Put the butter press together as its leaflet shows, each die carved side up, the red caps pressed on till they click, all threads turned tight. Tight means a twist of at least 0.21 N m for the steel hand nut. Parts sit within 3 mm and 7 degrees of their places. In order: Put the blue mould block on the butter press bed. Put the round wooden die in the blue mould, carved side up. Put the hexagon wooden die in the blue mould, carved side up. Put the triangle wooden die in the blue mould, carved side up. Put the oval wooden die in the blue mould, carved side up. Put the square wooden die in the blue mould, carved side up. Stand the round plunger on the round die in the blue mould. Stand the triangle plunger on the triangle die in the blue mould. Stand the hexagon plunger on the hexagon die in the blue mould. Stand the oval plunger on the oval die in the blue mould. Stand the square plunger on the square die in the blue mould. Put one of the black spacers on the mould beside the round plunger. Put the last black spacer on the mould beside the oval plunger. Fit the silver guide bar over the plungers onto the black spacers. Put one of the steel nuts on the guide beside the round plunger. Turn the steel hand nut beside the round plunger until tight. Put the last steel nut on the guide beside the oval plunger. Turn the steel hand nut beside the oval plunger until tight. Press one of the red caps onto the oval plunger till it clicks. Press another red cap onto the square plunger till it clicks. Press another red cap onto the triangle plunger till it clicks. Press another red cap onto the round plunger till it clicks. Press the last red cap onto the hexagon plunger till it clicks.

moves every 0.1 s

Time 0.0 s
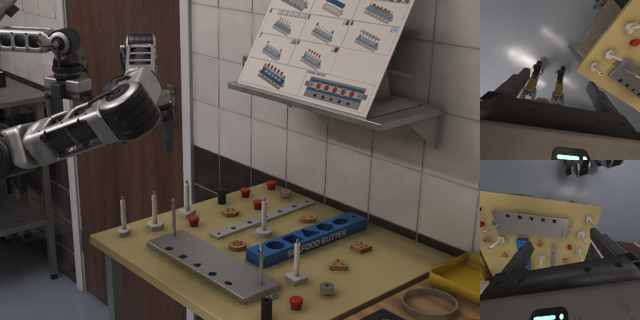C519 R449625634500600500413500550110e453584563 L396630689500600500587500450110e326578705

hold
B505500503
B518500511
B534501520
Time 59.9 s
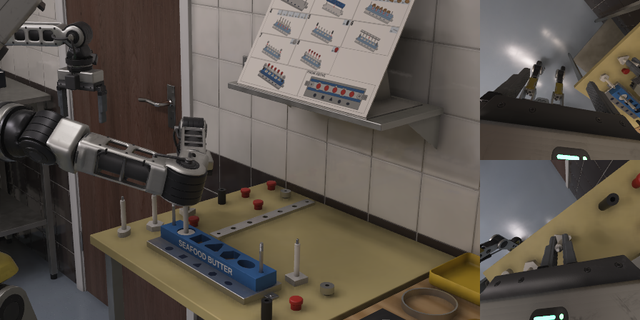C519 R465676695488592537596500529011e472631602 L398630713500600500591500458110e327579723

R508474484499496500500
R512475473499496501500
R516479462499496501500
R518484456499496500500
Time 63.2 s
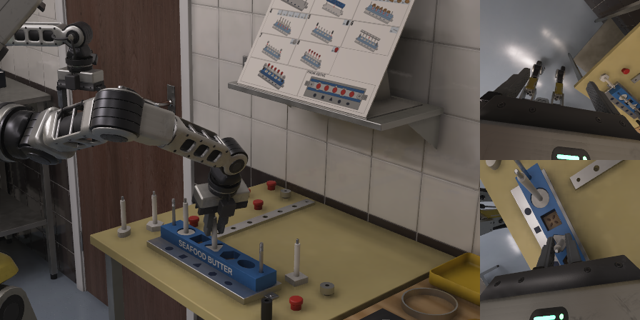C519 R486670625483592535590501543020e447586563 L398630713500600500591500458110e327579723

hold
R500498500
R500486500
R500474500
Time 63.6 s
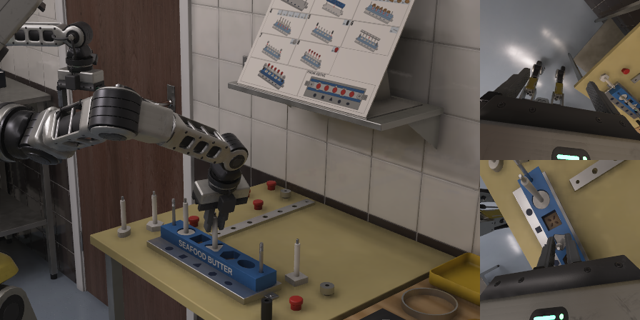C519 R486666625483592535591500543020e446586563 L398630713500600500591500458110e327579723

R499468501
R498469502501499500500
R493477509501497500500
R486486519501495500510
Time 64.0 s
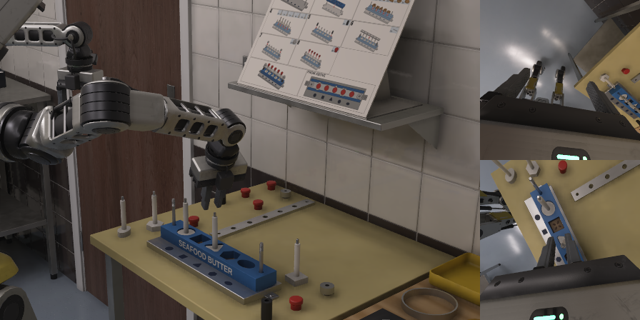C519 R483655628483592535589500545020e442582562 L398630713500600500591500458110e327579723

R476491530502493501500
R470493537503491501500
R467499540501488501500
R466505541500486501500
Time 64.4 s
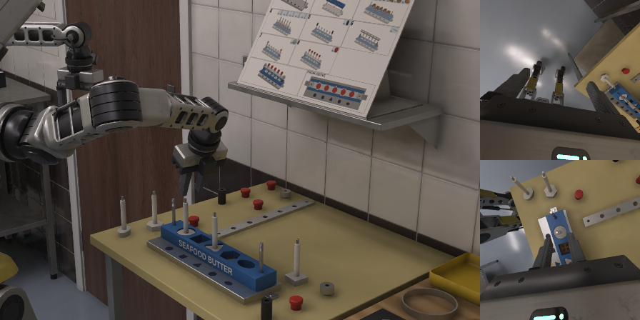C519 R472653641477591534583500556030e446583565 L398630713500600500591500458110e327579723

R467511541499487501500
R468513541499489500500
R470513541499490499500
R472512540499492499500
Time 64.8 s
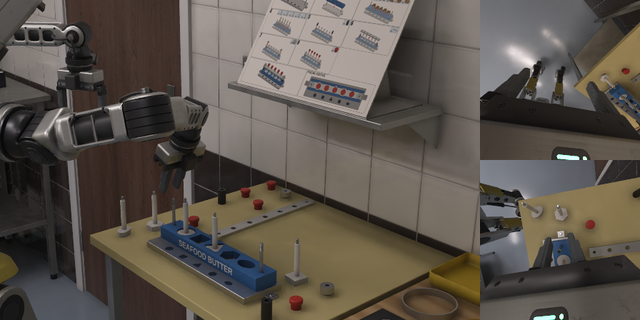C519 R457658661471592527570501571030e459590575 L398630713500600500591500458110e327579723

R477510533500495499500
R484508523501497499500
R492504512
hold
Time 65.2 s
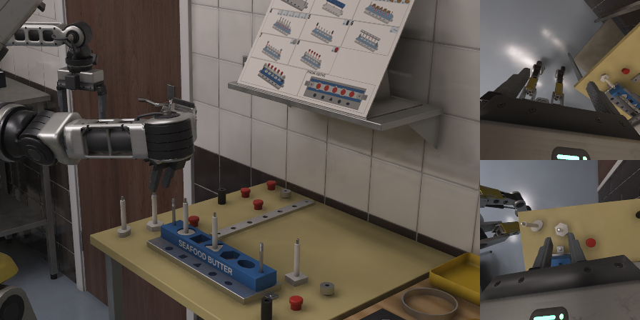C519 R451661670471592526567500574030e467603583 L398630713500600500591500458110e327579723

hold
hold
R496512503
R492524507
R491528508
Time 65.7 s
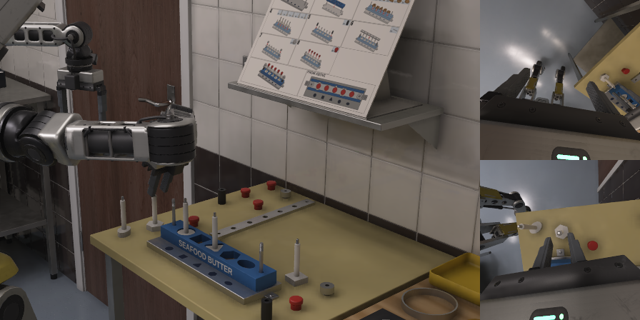C519 R449666671471592526567500574030e469606585 L398630713500600500591500458110e327579723

R492527508
R493523507
R494518505
R497511502
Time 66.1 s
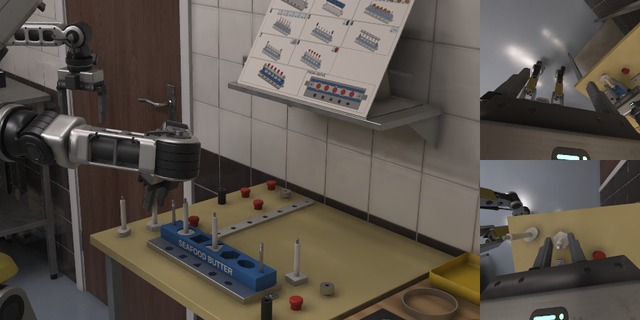C519 R446676674471592526567500574030e470615589 L398630713500600500591500458110e327579723

hold
hold
R500499500500500500470
hold
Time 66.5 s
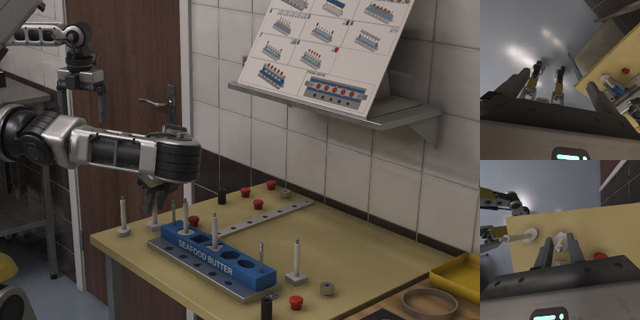C519 R446677674471592526567500574012e470616589 L398630713500600500591500458110e327579723

hold
hold
R501498500
R503490500
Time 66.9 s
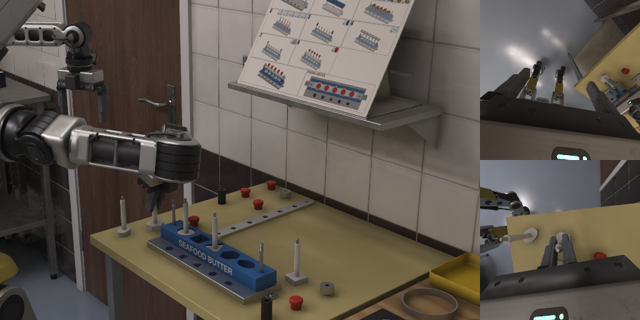C519 R446677674471592526567500574011e470616589 L398630713500600500591500458110e327579723

R508481499
R519474494499501501500
R530470489499501502500
R538473484499501501500
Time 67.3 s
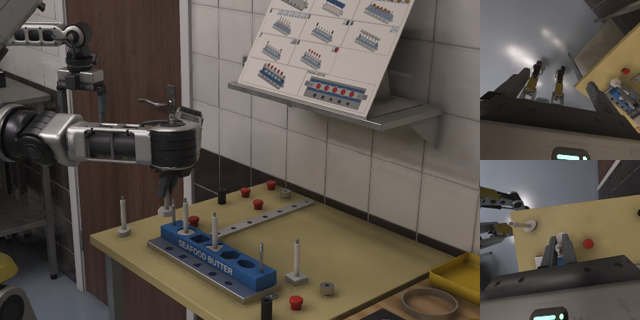C519 R456665671470592526568502573011e469608586 L398630713500600500591500458110e327579723

R542478480499502500500e491476487
R545484476499502500500
R545488472499502500500
R543493468499502499500
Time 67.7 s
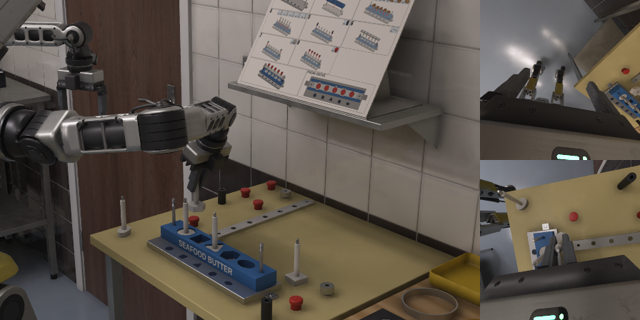C519 R473659662470592526570503571011e465598580 L398630713500600500591500458110e327579723

R541496465499502499500
R538499462499502499500
R534501459499502499500
R528502455499502498500
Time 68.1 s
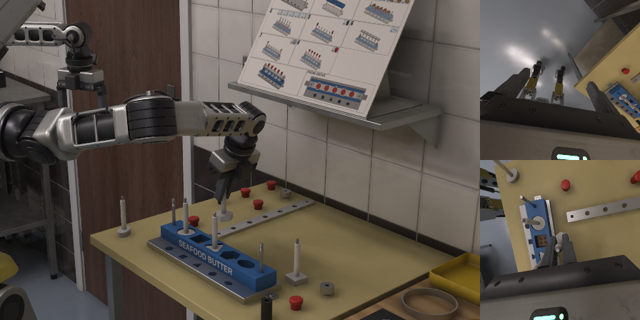C519 R491658643473593526573502569011e461592576 L398631713500600500591500458110e327579723

R523503452500502498500
R515504450501503499500
R506506450501503500500
R497506457500502500500
